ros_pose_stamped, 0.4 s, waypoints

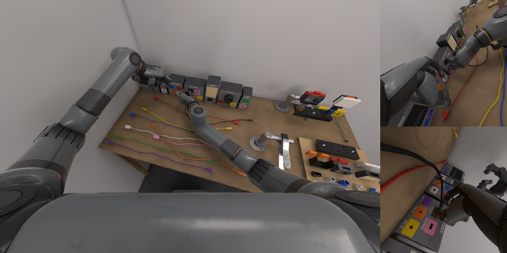R 680 2 906, 92 -31 -23, 32 95 1, 0, tips 28 32 124, 25 62 120, 6 35 77, -12 33 68. L 646 150 975, 0 -6 -100, -52 85 -5, 19, tips 17 -22 108, 26 -71 109, 6 -44 75, -13 -40 66. Base. Head 0 58. Camera 119 0 1439, 53 0 -85, 0 -100 0
right_pose: {position: {x: 0.6802, y: 0.0016, z: 0.9062}, orientation: {x: 0.130, y: 0.772, z: -0.095, w: 0.615}}
right_gripper: {position: 0.0001}
right_thumb: {thumb_x: 0.0284, thumb_y: 0.0320, thumb_z: 0.1239}
right_index: {index_x: 0.0250, index_y: 0.0625, index_z: 0.1203}
right_middle: {middle_x: 0.0056, middle_y: 0.0348, middle_z: 0.0767}
right_ring: {ring_x: -0.0124, ring_y: 0.0330, ring_z: 0.0680}
left_pose: {position: {x: 0.6456, y: 0.1499, z: 0.9754}, orientation: {x: 0.271, y: -0.962, z: 0.027, w: 0.007}}
left_gripper: {position: 0.0190}
left_thumb: {thumb_x: 0.0172, thumb_y: -0.0218, thumb_z: 0.1079}
left_index: {index_x: 0.0261, index_y: -0.0708, index_z: 0.1092}
left_middle: {middle_x: 0.0056, middle_y: -0.0436, middle_z: 0.0745}
left_ring: {ring_x: -0.0131, ring_y: -0.0403, ring_z: 0.0664}
base: {forward: 0.0000, left: 0.0000, turn_left: 0.000}
head: {pan: -0.001, tilt: 1.014}

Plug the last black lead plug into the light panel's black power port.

right_pose: {position: {x: 0.6800, y: 0.0017, z: 0.9062}, orientation: {x: 0.130, y: 0.772, z: -0.095, w: 0.615}}
right_gripper: {position: 0.0140}
right_thumb: {thumb_x: 0.0257, thumb_y: 0.0235, thumb_z: 0.1238}
right_index: {index_x: 0.0263, index_y: 0.0747, index_z: 0.1245}
right_middle: {middle_x: 0.0056, middle_y: 0.0347, middle_z: 0.0767}
right_ring: {ring_x: -0.0121, ring_y: 0.0330, ring_z: 0.0680}
left_pose: {position: {x: 0.6457, y: 0.1500, z: 0.9758}, orientation: {x: 0.264, y: -0.964, z: 0.027, w: 0.008}}
left_index: {index_x: 0.0258, index_y: -0.0700, index_z: 0.1092}
left_middle: {middle_x: 0.0056, middle_y: -0.0437, middle_z: 0.0735}
left_ring: {ring_x: -0.0131, ring_y: -0.0403, ring_z: 0.0666}
base: {forward: -0.0001, left: 0.0000, turn_left: 0.000}
